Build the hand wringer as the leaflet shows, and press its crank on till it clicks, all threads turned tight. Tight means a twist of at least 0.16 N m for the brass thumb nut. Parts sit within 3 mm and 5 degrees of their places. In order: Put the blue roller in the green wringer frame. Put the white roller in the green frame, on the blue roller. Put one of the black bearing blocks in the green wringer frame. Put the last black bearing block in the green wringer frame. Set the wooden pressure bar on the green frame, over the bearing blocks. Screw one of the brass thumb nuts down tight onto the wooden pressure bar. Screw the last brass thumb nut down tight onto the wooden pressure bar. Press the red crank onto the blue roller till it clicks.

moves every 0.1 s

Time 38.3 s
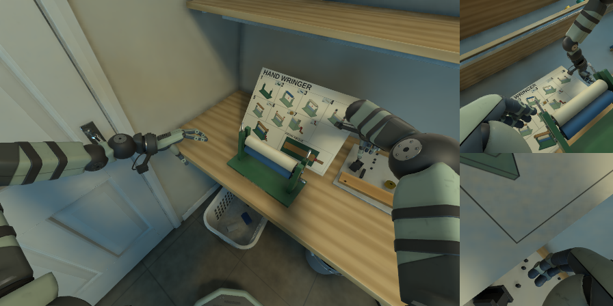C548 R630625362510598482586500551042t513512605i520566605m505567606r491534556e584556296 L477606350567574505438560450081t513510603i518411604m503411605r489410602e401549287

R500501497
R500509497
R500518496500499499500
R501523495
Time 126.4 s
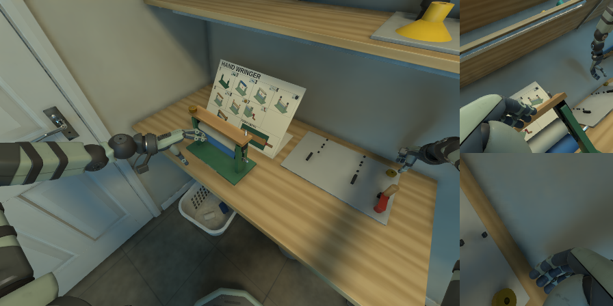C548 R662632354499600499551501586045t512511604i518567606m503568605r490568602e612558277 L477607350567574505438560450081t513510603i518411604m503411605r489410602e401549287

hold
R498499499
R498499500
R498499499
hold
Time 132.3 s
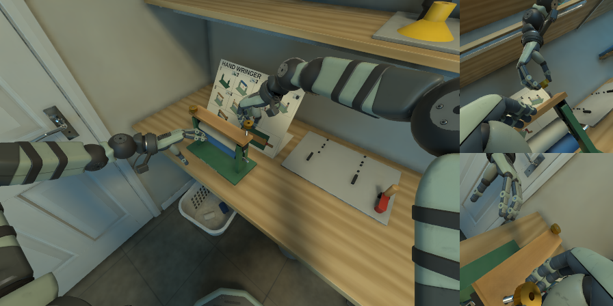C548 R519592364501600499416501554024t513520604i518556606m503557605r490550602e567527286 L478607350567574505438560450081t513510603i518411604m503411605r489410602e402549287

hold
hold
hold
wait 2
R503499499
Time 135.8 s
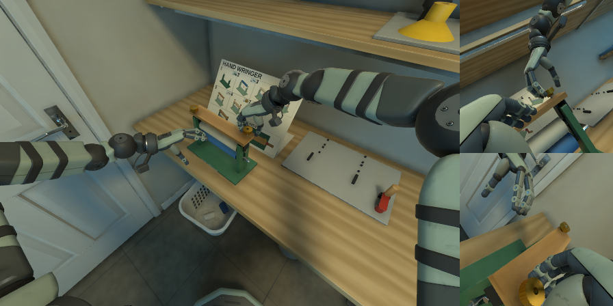C548 R523597364500600499416500554038t512515604i518567606m503566605r490560602e571528287 L478606350567574505438560450081t513510603i518411604m503411605r489410602e402549287

R505501522r500496499
R486501512
R472499487r500502501
R472499466t501501500r500505501
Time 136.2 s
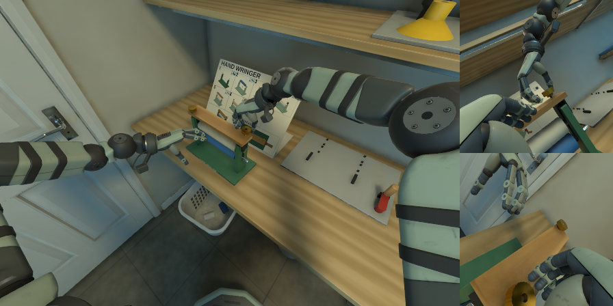C548 R518598367500600499416501555038t509513604i518563606m503563605r490558602e565531289 L477606349567574505438560450081t513510603i518411604m503411605r489410602e401549286

R490498462r500506500
R511498474t505506500r500504500
R522500498t502502500
R521501517t500501500
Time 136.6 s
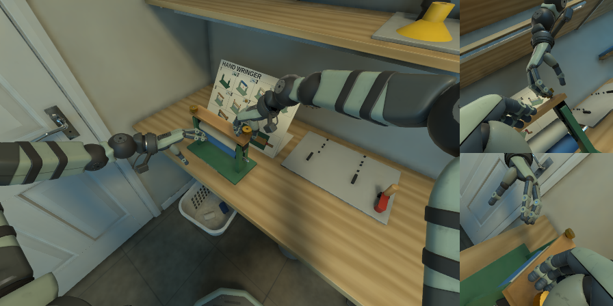C548 R518597358500600500416500554035t513516604i518563606m503563605r490566603e570525285 L478606350567574505438560450081t513510603i518411604m503411605r489410602e402549288

R521501527
R520501527m500498500r499494499
R505501521m500495499r500498500
R487500511i499495499m500499500
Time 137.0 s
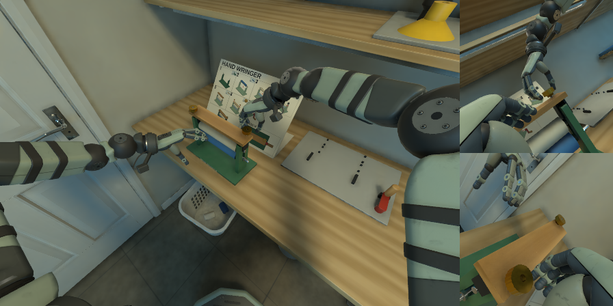C548 R522598368500600499416501554035t512516604i518564606m503563605r490563602e568532289 L478606350567574505438560450081t513510603i518411604m503411605r489410602e401549286

R472499487r500501500
R471499466i500499500
R489499462t504502500
R510498474t505506500
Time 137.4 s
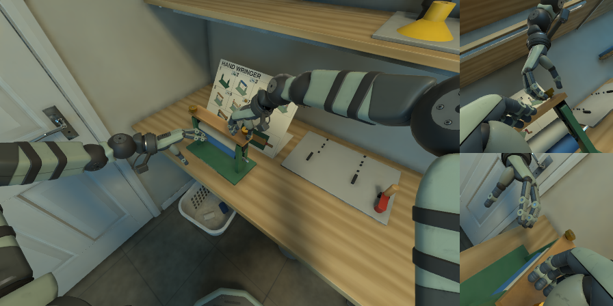C548 R515598358501600500416501554035t512515604i517563605m503563605r490563602e566526286 L478606350567574505438560450081t513510603i518411604m503411605r489410602e402549287

R522499498t502502500
R522501516
R522502527
R520501527r499494500
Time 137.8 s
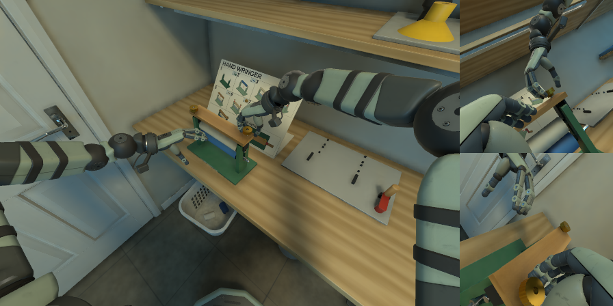C548 R523598364500600499416500554037t513516604i518566606m503566606r490564602e570528287 L478606350567574505438560450081t513510603i518411604m503411605r489410602e402549287

R505501521m500495499r500498500
R487500511
R472499487
R471499466
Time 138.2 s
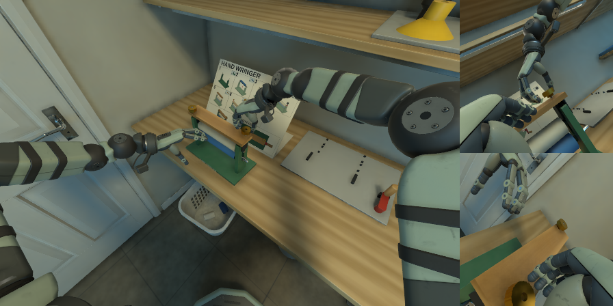C548 R516598365501600499416501555039t508511604i518563606m503563605r490563602e565531289 L477606349567574505438560450081t513510603i518411604m503411605r489410602e401549286

R489499462t503502500e509481485
R510498474t504505500
R522499498t501502500
R522501517t500501500
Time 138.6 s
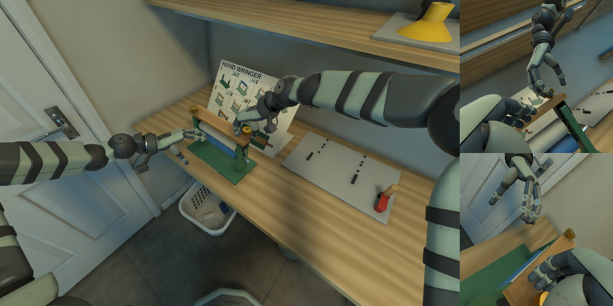C548 R519598359500600500416500554034t513516604i518563606m504563605r490568603e570526285 L478606350567574505438560450081t513510603i518411604m503411605r489410602e402549288

R522502527
R520501527r499495499
R505501521
R487500511
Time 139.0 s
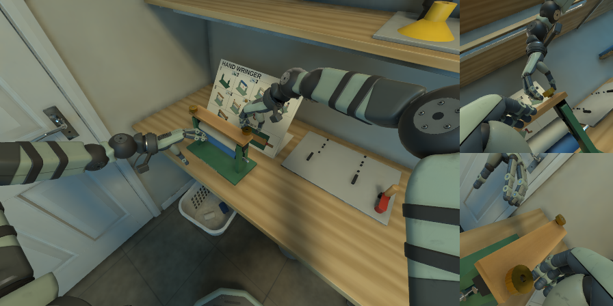C548 R522598368500600499416501554034t513516604i518563606m504563605r489563602e569532289 L478606350567574505438560450081t513510603i518411604m503411605r489410602e401549286

R472499487
R471499466
R489498462
R511498474t504506500
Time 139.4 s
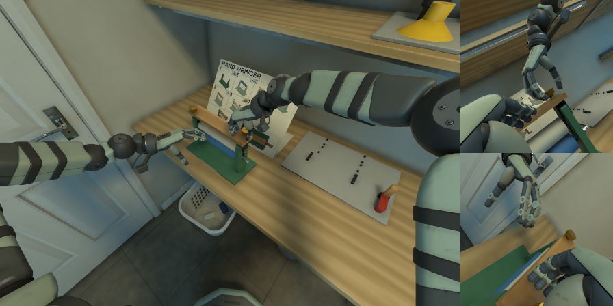C548 R515598358501600500416501554035t512515604i518563606m504563605r489563602e567526286 L478606350567574505438560450081t513510603i518411604m503411605r489410602e402549287

R522499498t501502500
R521501517
R522502527r500497500
R520501527r500495500
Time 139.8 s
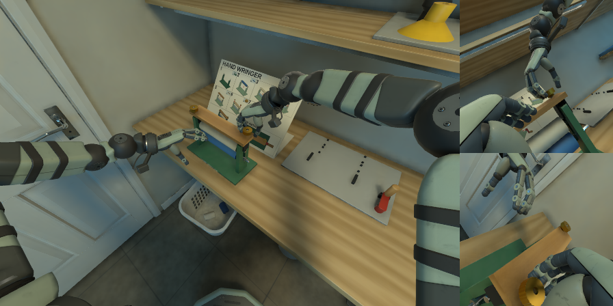C548 R523598364500600499416500554037t513516605i518566606m504565605r489564602e570529287 L478607350567574505438560450081t513510603i518411604m503411605r489410602e402549287

R505501521
R487500511
R472499487r500501500
R471499466r500501500
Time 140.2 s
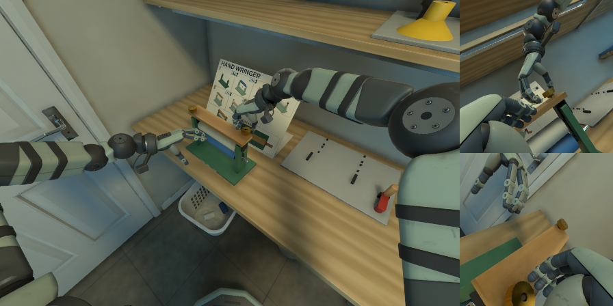C548 R516598365501600499416501555039t507511604i518563606m504563605r490563602e565532289 L477607349567574505438560450081t513510603i518411604m503411605r489410602e401549286

R489498462t504502500
R510498474t505506500
R522500498t501502500
R522501517
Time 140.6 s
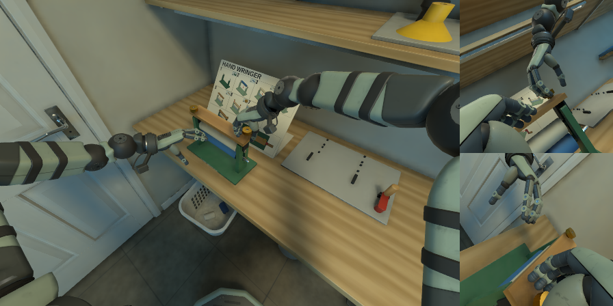C548 R519598359500600500416500554034t513516605i518563606m504563605r490568602e570525285 L478606350567574505438560450081t513510603i518411604m503411605r489410602e402549288

R522501527r499497500
R520501527t500499500m499498500r499494500
R505501521r500498500
R487500511
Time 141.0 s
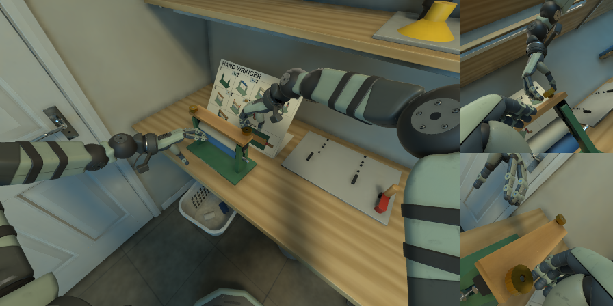C548 R522599368500600499416501554035t513516605i518563606m503563605r489563602e568532289 L478606350567574505438560450081t513510603i518411604m503411605r489410602e401549286

R472499487
R471499466
R489499462t503503500
R511498474t504506500e517488488
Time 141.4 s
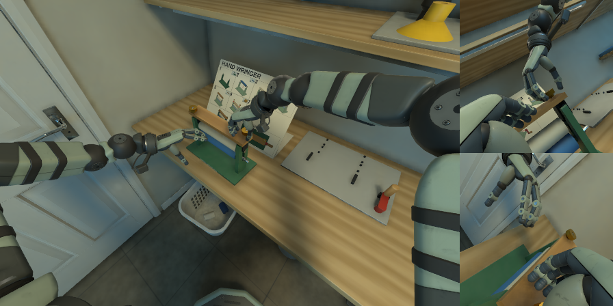C548 R515598358501600500416501554035t512515605i518563606m503563605r490563602e566526286 L478606350567574505438560450081t513510603i518411604m503411605r489410602e402549287

R522499498t501502500
R522501517
R522502527
R520501527r499494499
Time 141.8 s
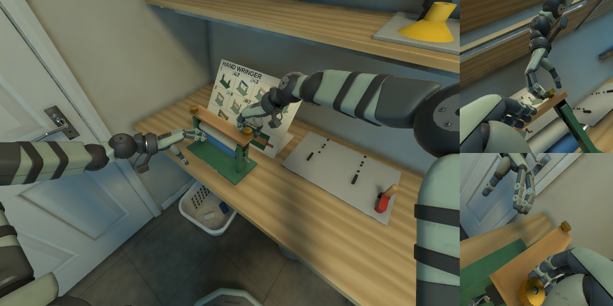C548 R523598364500600499416500554037t513516605i518566606m503565606r490564602e571529287 L478607350567574505438560450081t513510603i518411604m503411605r489410602e402549287

R505501521m500495499r500498500
R489500513r500500499
R485499496r500501500
R493499483
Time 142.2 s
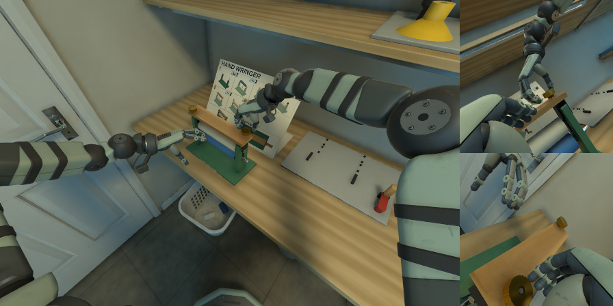C548 R519599367500600499416501554035t512515605i518563606m503562605r489563602e566533290 L477607349567574505438560450081t513510603i518411604m503411605r489410602e401549286

R500498484
Rm500501500
hold
hold
